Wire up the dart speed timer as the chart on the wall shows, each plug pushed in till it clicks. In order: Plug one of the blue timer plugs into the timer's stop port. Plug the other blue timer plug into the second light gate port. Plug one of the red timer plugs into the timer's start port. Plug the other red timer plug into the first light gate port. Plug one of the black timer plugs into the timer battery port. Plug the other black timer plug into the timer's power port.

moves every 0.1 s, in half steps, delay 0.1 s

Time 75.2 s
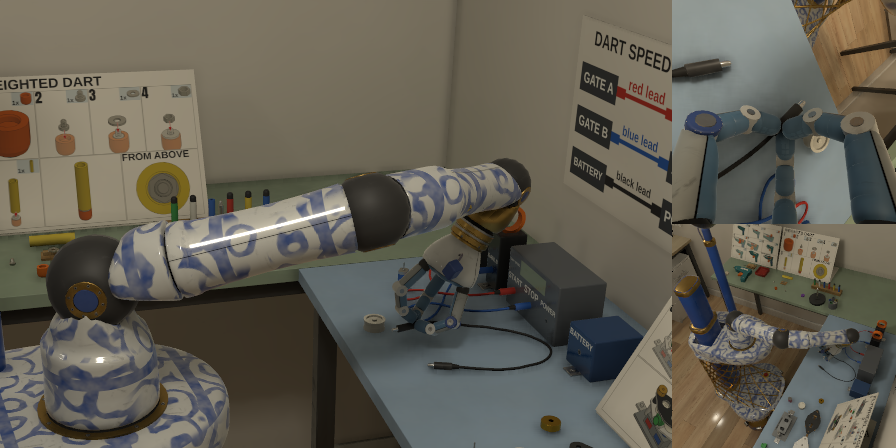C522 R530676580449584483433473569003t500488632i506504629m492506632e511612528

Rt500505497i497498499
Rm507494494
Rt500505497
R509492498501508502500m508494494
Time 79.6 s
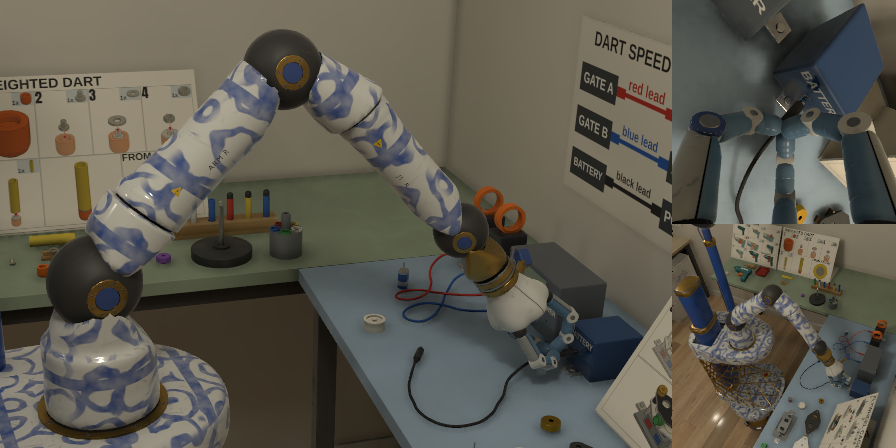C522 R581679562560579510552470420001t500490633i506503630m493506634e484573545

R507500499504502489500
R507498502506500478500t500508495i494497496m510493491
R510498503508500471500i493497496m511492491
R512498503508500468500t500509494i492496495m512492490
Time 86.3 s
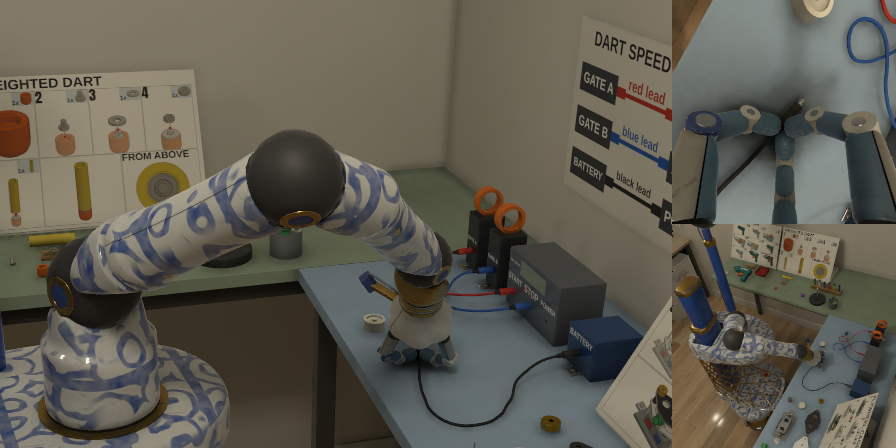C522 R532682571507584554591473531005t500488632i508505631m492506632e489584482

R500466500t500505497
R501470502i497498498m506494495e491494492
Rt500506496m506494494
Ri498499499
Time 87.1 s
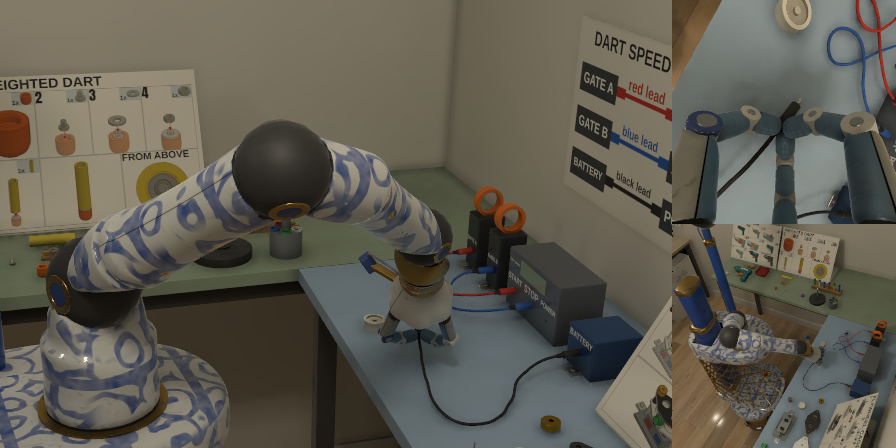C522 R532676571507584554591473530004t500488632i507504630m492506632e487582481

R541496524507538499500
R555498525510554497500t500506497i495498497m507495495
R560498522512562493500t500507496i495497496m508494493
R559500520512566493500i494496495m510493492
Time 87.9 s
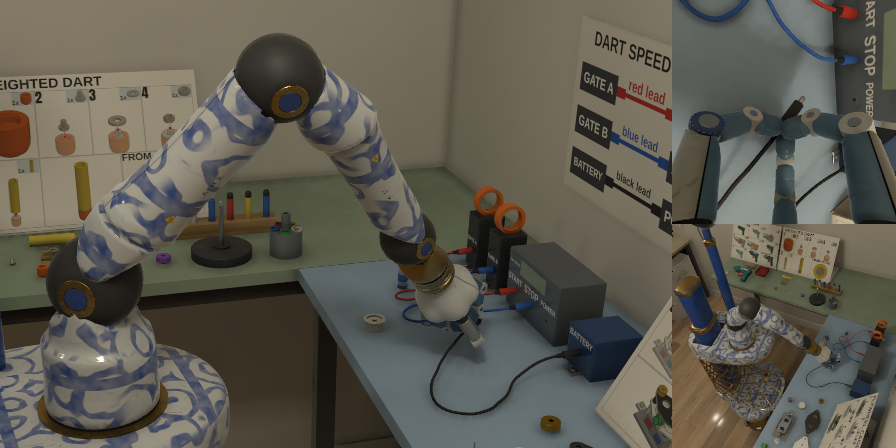C522 R555677580550575543584469456001t500490632i506503629m493506632e482566525

R559498520505562486500
R552502518503554488500
R544502517501540489500
R531502517499524493500
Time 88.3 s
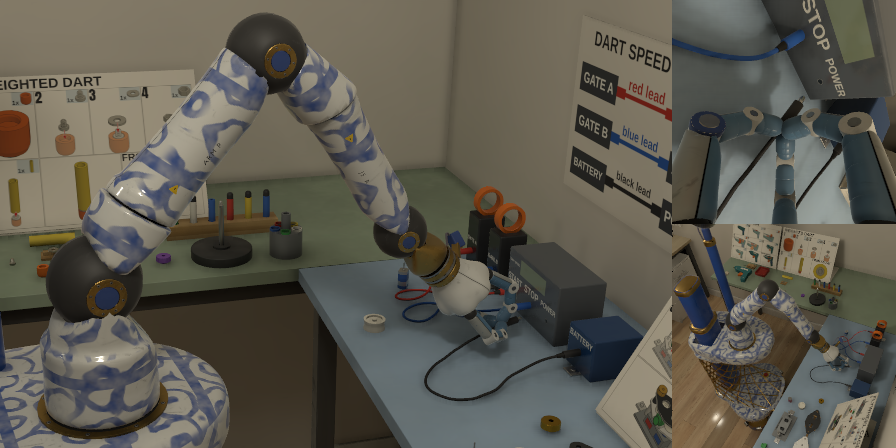C522 R567677583569569522558466426001t500490632i506503629m493506632e477570552

R519502508
R508502504499504498500t500507496i494497497m509493493
Rt500505496i496498498m508494494
hold
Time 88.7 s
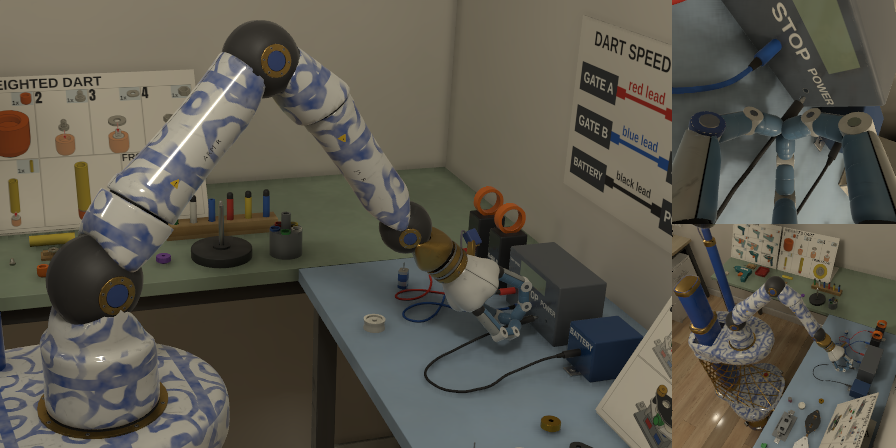C522 R571678584572568516551464422001t500490633i506503630m493506633e476572557

Rt500506496i495498497
R503500500498504504500
R507502502496510511500
R509502505497512512500
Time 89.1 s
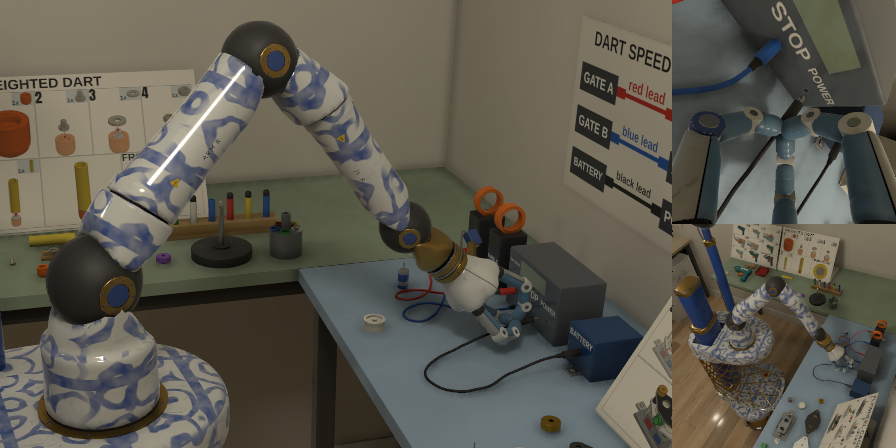C522 R571678584571569514550465421001t500490633i506503630m493506633e474574560

R511500507499508508500i495497497
R510498503499504506500
R508502501
R506504501
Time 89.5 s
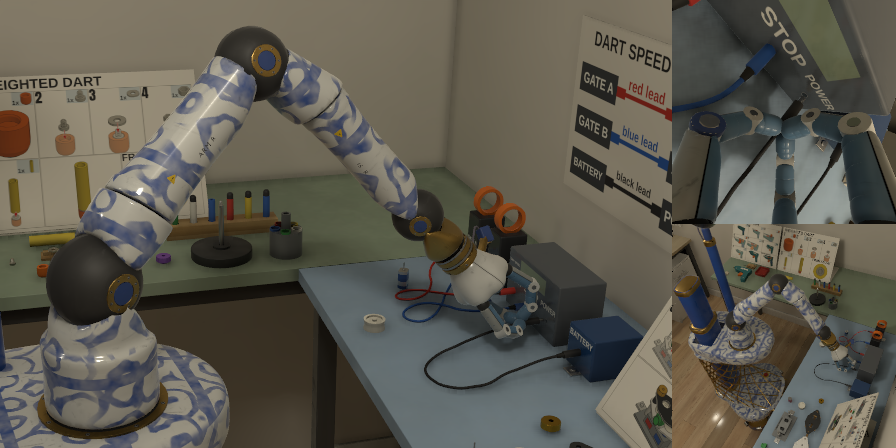C522 R573678585567574510548467419001t500490633i506503630m492506633e473576565

R509504498
R507502499502500496500
R508500501504500489500
R510498503505500484500t500507495i494497496m509493492
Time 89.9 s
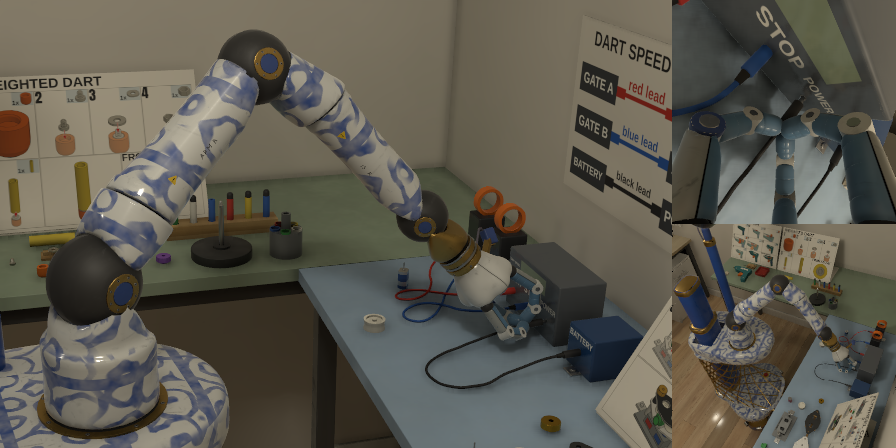C522 R574679585568572510548467419001t500490633i505503630m492506633e475577564

R512496503504500479500t500508495m511493492
R515498503504500482500t500509494i493496495m512492491
R518498504504500489500
R521498504
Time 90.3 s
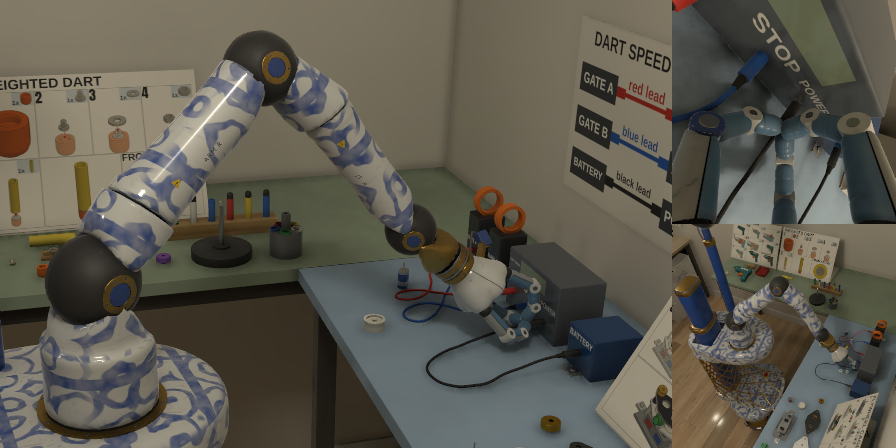C522 R575679586576564512544463418001t500490633i505502630m492505633e477577562

R524498504
R518498504
hold
R514498502
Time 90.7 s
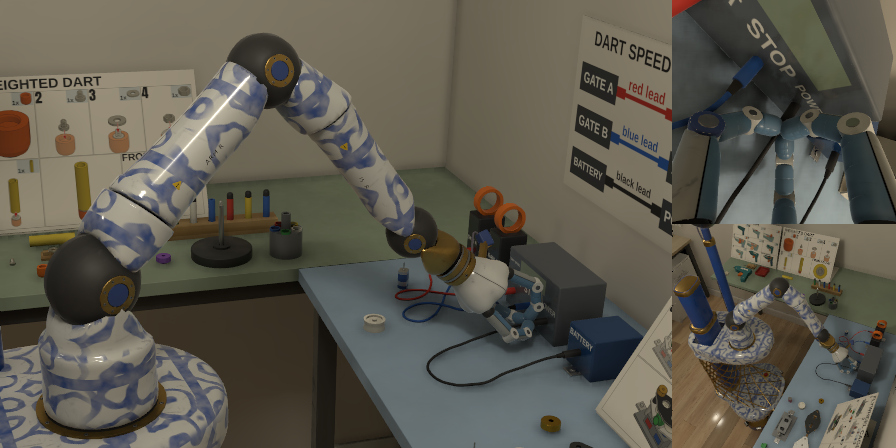C522 R576678586576563513544464418001t500489632i505502629m492505633e477577562

R509500498
R503500498500500500500
R500500497499500506500
R498500497498500507500
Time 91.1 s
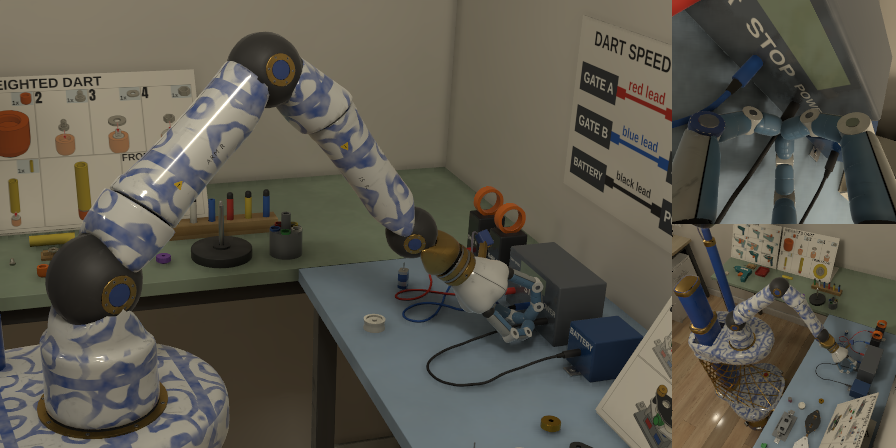C522 R576678586576564513545464418001t500490633i505502630m492506633e477577562

hold
Rt500508495i494497496m510493492
Rt500507496i495498497m509494493
hold
Rt500505496i497499498m507494494
Rt500499498i503502500m500498496
R502500499t500493499i509506502m493503498
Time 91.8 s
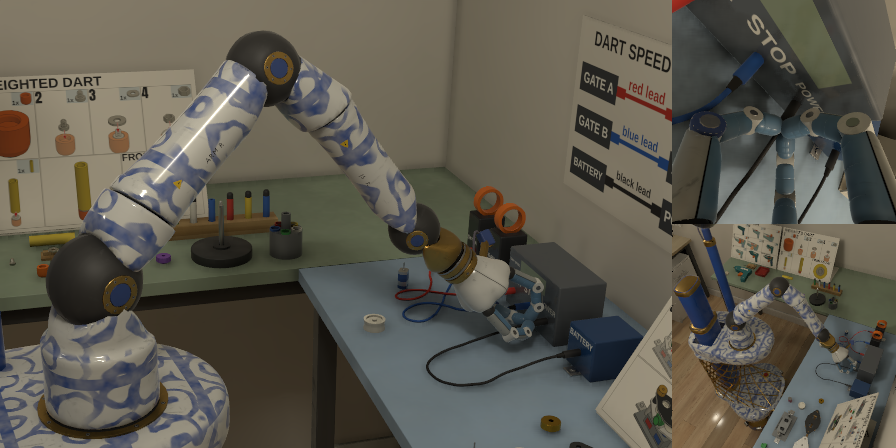C522 R576678585575565512545464418002t500489633i506503630m493506633e477577562

Rt500491500i511507502m490504499
Rt500491501m490505501
Rt500496500i505503501m495503501
Rt500499500
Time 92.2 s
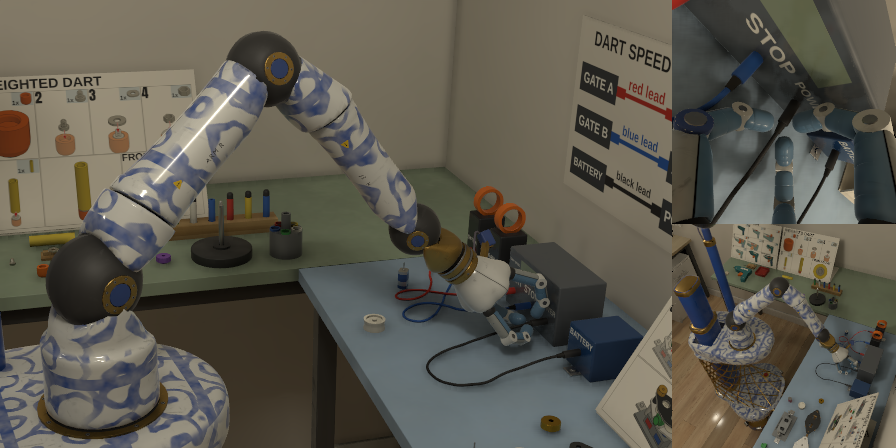C522 R576678585575566512545464418023t500480633i516510632m483510632e477577562

hold
R499496498
R497490500
R494478499
R490464497
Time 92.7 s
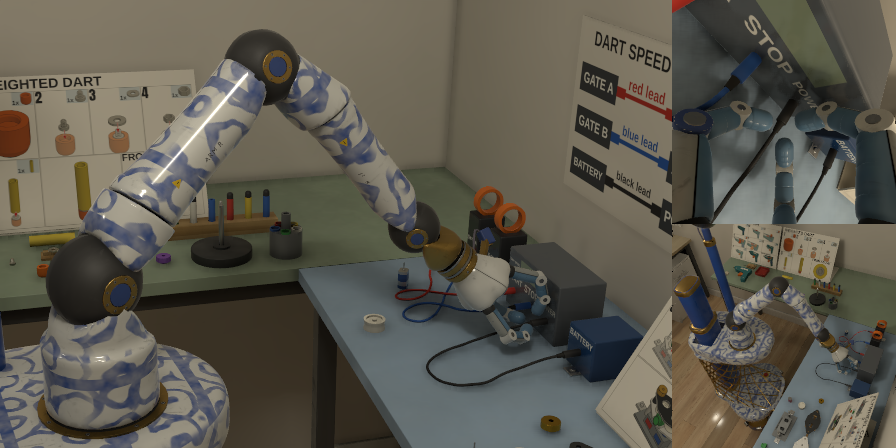C522 R575676585575565512545464418024t500480633i517510633m483510632e475575562

R481442492
R466416489
R451402485
R441402483
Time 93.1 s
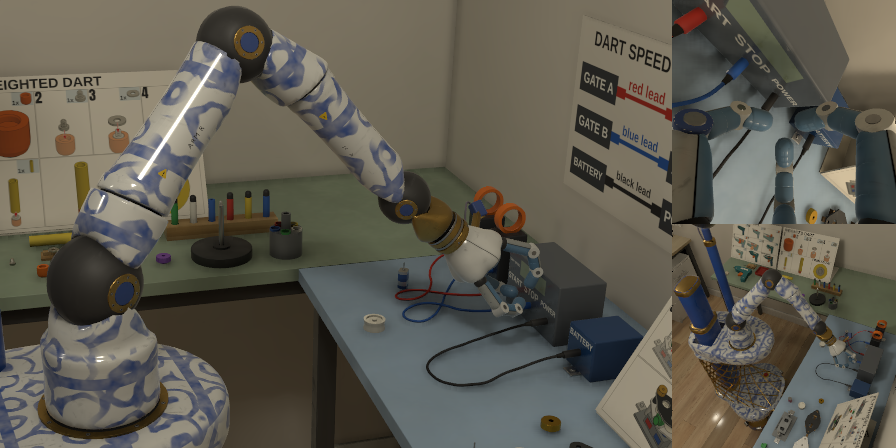C522 R569660583575565513545464418024t500480633i517510633m483510632e463565559

R444414483
R456434486
R473460491501502502500
R489482496
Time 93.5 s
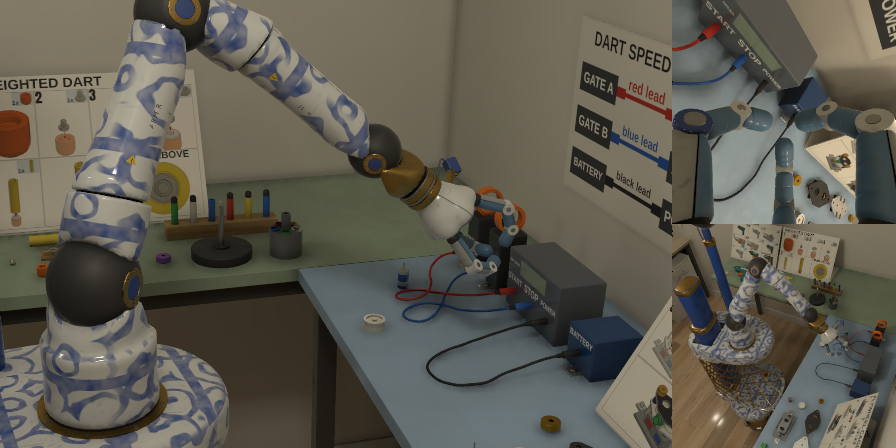C522 R559646581575565513545465418024t500480633i517510633m483510632e448558557

R498496497
hold
hold
hold
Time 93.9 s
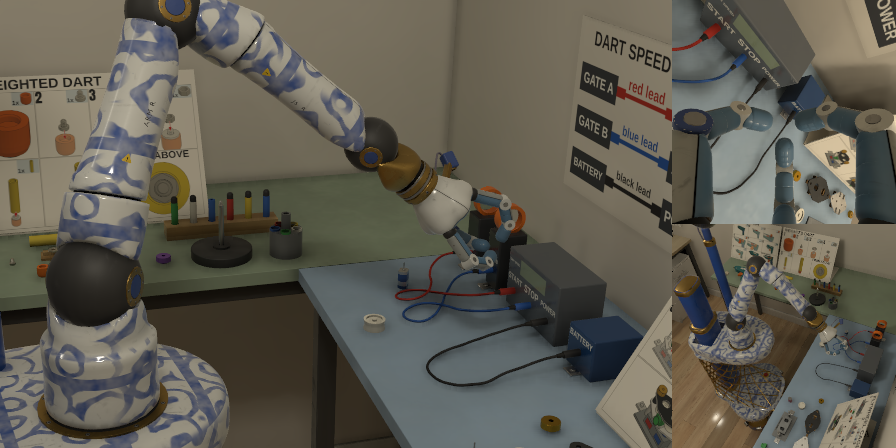C522 R559646580574566513545465418024t500480633i517510633m483510632e447558557

hold
hold
hold
hold
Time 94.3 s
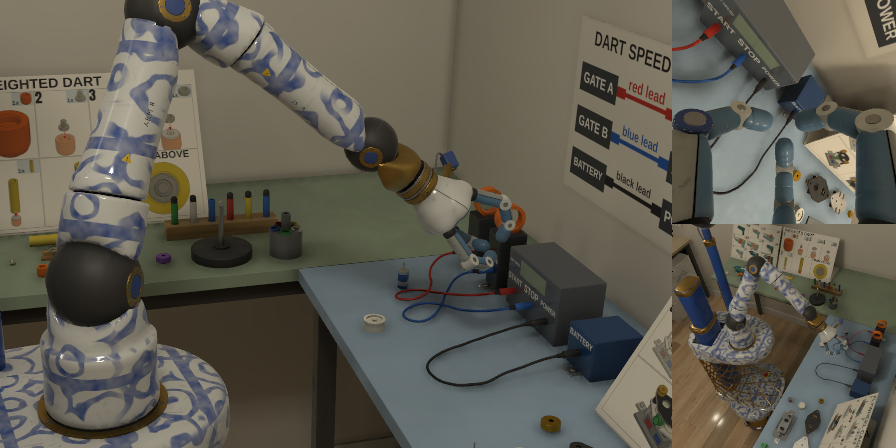C522 R559646580574566513545465418024t500480633i517510633m483510632e447559557

hold
hold
hold
hold
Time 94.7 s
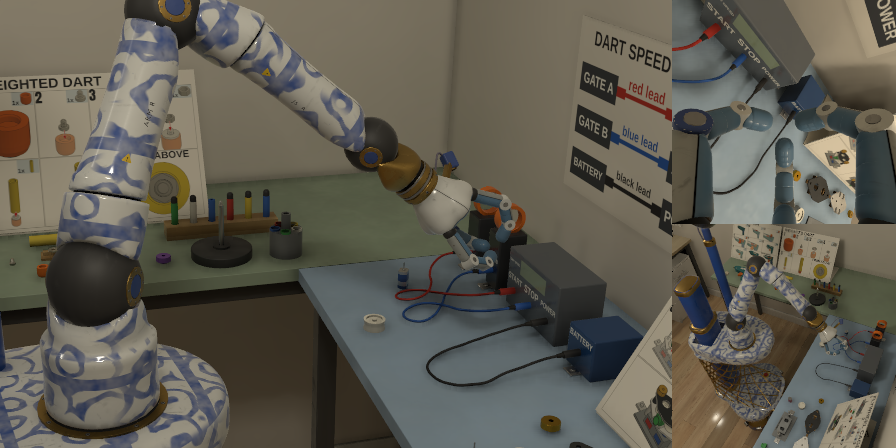C522 R559646580574566513545465418024t500480633i517510633m483510632e447559557

done
